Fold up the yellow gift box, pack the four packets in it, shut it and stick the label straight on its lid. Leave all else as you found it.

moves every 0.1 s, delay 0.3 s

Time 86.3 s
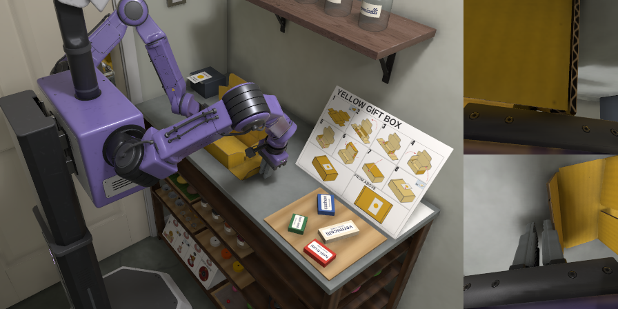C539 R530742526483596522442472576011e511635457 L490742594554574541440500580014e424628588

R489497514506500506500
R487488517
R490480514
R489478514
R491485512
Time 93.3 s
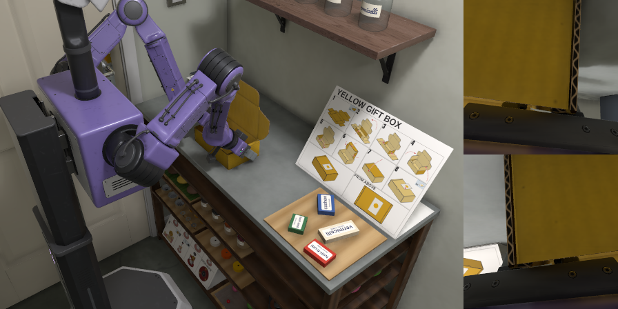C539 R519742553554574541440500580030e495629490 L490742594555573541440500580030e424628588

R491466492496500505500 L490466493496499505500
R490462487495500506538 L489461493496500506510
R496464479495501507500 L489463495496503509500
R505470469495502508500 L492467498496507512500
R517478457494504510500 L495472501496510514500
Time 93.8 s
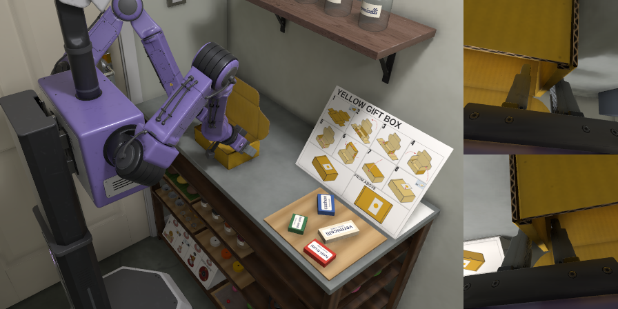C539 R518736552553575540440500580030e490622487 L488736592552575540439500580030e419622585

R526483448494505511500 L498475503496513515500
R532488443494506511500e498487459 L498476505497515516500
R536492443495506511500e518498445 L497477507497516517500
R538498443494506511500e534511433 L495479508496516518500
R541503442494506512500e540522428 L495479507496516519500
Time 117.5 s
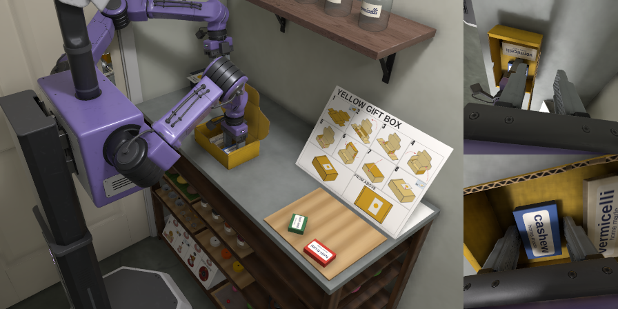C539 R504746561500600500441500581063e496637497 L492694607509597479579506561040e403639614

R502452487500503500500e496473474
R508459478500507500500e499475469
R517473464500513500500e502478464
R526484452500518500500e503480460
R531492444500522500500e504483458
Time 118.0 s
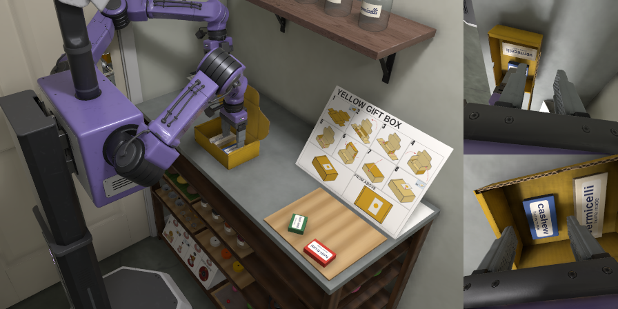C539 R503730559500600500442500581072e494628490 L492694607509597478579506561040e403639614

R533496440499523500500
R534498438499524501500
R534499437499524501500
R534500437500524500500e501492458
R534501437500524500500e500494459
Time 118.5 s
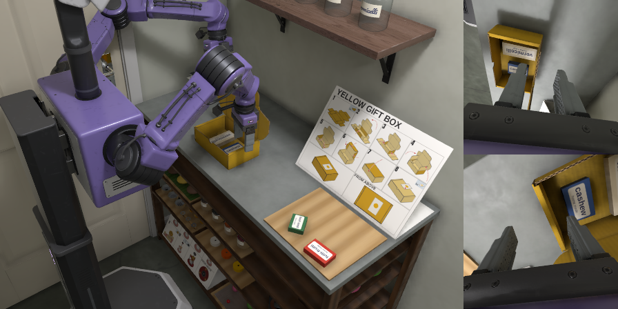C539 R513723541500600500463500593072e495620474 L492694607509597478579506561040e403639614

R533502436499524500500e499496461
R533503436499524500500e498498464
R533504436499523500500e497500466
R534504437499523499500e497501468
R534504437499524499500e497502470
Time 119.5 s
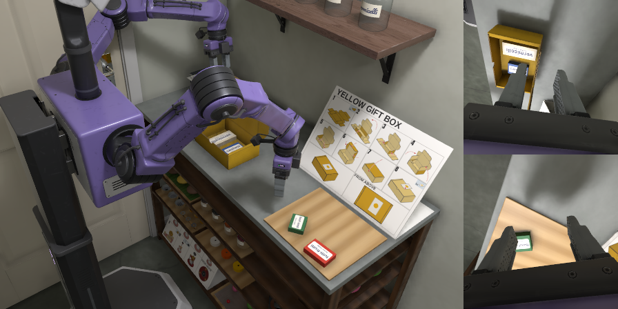C539 R540724490500600501529500596072e494617443 L492694607509597479579506561040e403639614

R534503436499523499500e503511479
R533504437499523500500e505512482
R528503445499520500500
R523502456499516500500
R514501472499510500500
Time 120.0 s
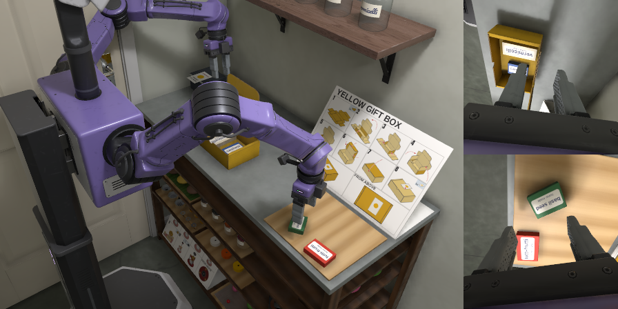C539 R554725464500600500559500581072e495620433 L492694607509597479579506561040e403639614

hold
R502500495500502499500
hold
hold
hold
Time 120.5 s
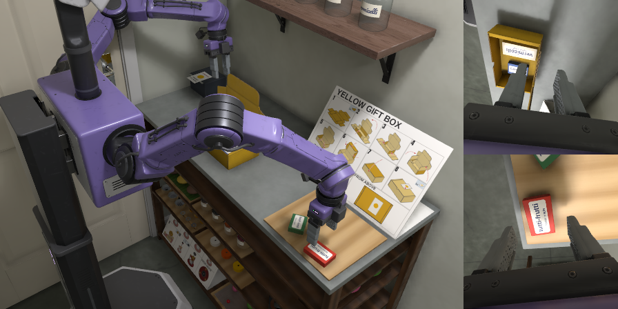C539 R563726447499600500574501567072e496624429 L492694606509597479579506561040e403639614

R500514499
R500529498
R500539497e516519500
R500540497500499500500e516520499
R500534498e513518499
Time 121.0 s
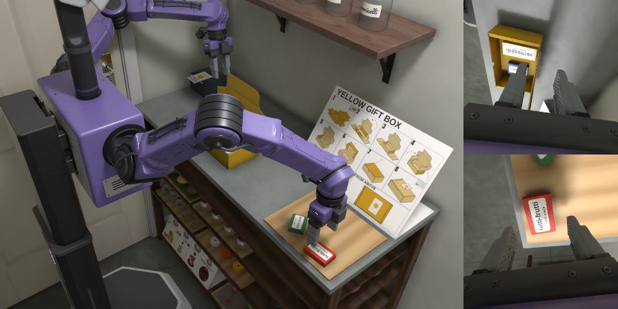C539 R563727447500600500575500567072e496624429 L492694607509597479579506561040e403639614

R500527499e511515500
R500517500
hold
hold
R499500500500500500497
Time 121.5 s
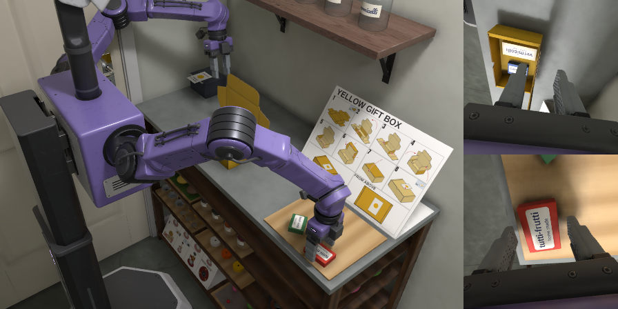C539 R563742446500600500574500567072e502631429 L492694607509597479579506561040e403639614

hold
R500500500500500500497
R500500500
R500500500500500500497
hold
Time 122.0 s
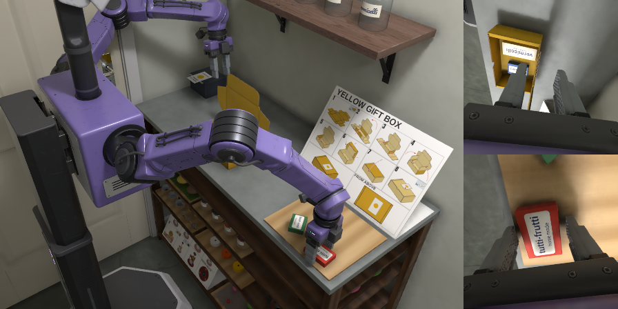C539 R563744446500600500574500567069e503632429 L492694607509597479579506561040e403639614

R500500500500500500497
hold
R500500500500500500497
hold
R500500500500500500497
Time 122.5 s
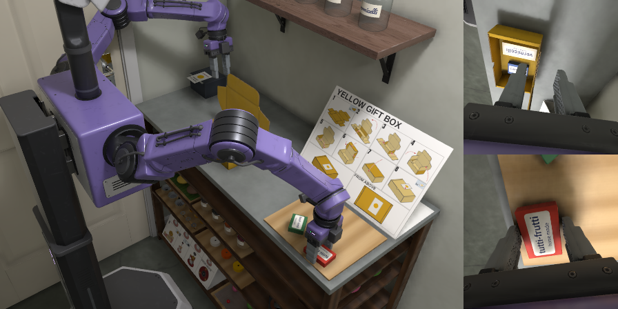C539 R563744446500600500574500567060e503632429 L492694607509597479579506561040e403639614

hold
R500499500500500500497
hold
R500499500500500500497
hold
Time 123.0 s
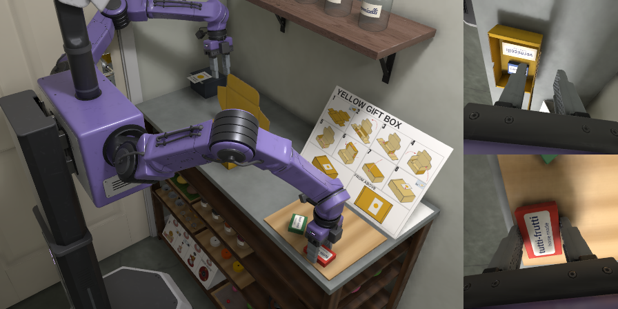C539 R563744446500600500574500567054e503632429 L492694607509597479579506561040e403639614

hold
R499500500500500500497
R499498500
R499488500
R500476500
R499462503
R496455508500499500500
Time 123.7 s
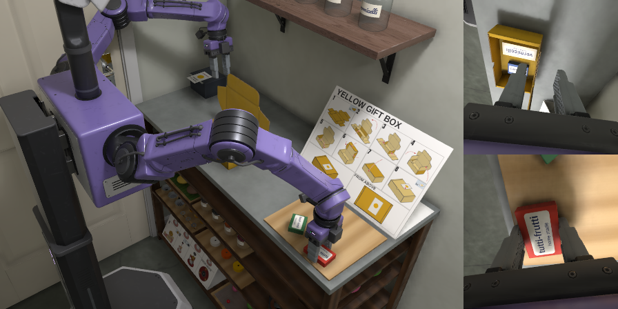C539 R563744446500600500574500567049e503632429 L492694607509597479579506561040e403639614

R489457519500494500500e480476502
R483465531500488500500e482479504
R477477544500483500500e487483508
R472487553500480501500e492486514
R469494559500478501500e495488517
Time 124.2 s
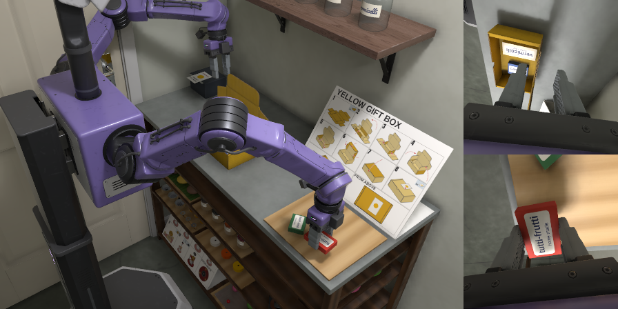C539 R562730448500600500573500569049e497624429 L492694607509597479579506561040e403639614

R468496561500477500500e498490520
R468497561500477500500e499492521
R467497561500477500500e500493522
R467497561500477500500e502495524
R467497562500477501500e503496526
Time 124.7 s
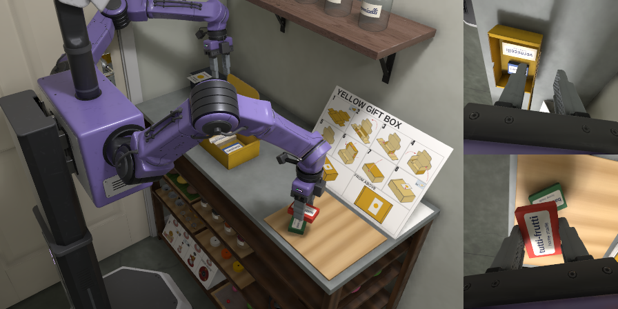C539 R551724469500600500551500586049e493618435 L492694607509597479579506561040e403639614

R468497562501478501500e503498528
R468497562501478501500e503499530
R468497562501478500500e503500531
R467497562501477500500
R468498562501477500500
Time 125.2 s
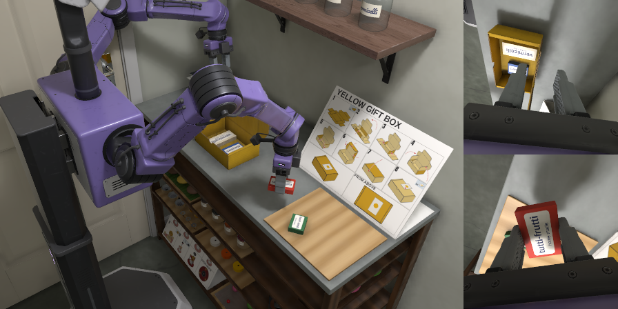C539 R538723494500600499521501598049e494616445 L492694607509597479579506561040e403639614

R468499562501477501500
R468501562500477501500e504508539
R468503562500478501500e504511541
R468505563501478500500e503514542
R469506562501477500500
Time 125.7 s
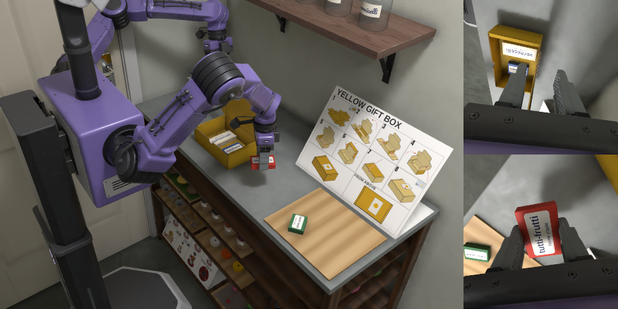C539 R525722519501600499489501599049e495616460 L492694607509597479579506561040e403639614

R469507562501477500500
R470507561501478501500
R474507553501481501500
R479505543501485500500
R487503527501490500500
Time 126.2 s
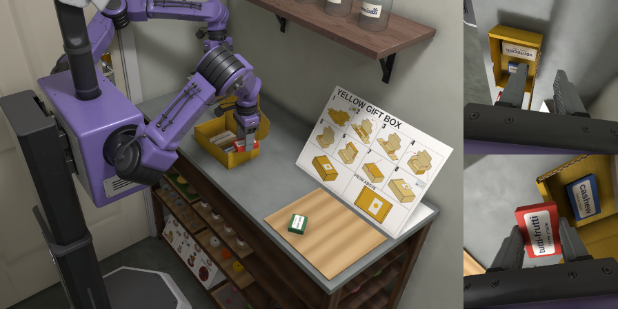C539 R512724544500600499458501591049e495621478 L492694607509597479579506561040e403639614

hold
hold
R500500501
hold
hold
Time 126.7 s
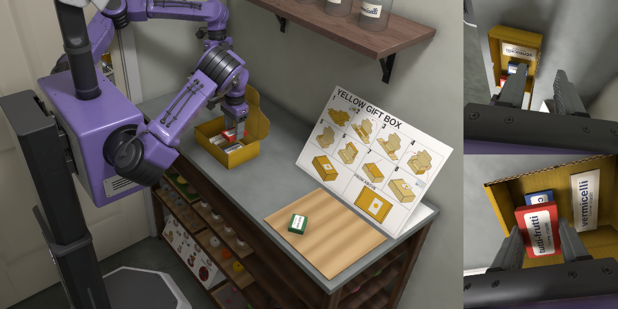C539 R504726560500600499441501581049e493627490 L492694607509597479579506561040e403639614

R500513500e505507503
R500526499e506513507
R500535499e506517511
R500536500e505517512
R500530500
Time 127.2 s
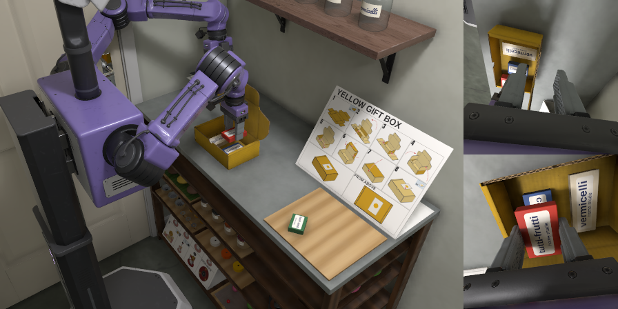C539 R504728561500600500441500580049e494628490 L492694607509597479579506561040e403639614

R499523499
R499513499
R500506500500500500515
hold
hold
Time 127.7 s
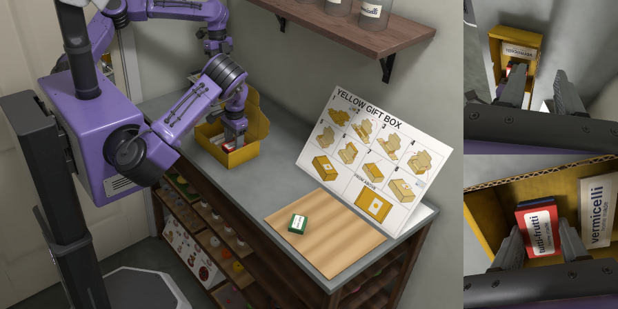C539 R504740561500600500441500581049e496634494 L492694607509597479579506561040e403639614

hold
R500497499
R498485499
R497471497
R498459494
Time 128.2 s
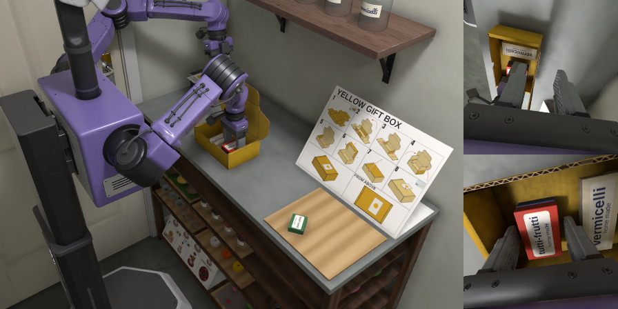C539 R504741561500600499441500580064e496635495 L492694607509597479579506561040e403639614

R501454488500500500504e497475474
R508461477500497500500
R516472464500493500500
R525484452500490500500
R531491444500488500500e517492446
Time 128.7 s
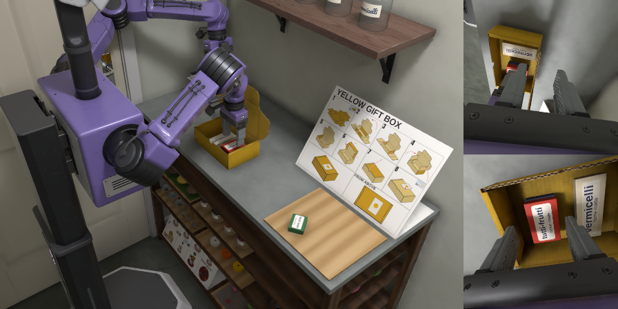C539 R504728558500600500441500580068e495628490 L492694607509597478579506561040e403639614

R534496439500488500500e518497443
R535498437499487500500e516501441
R535500437499487500500e513504441
R535502437499487500500e511508441
R535503437499488500500e508511441
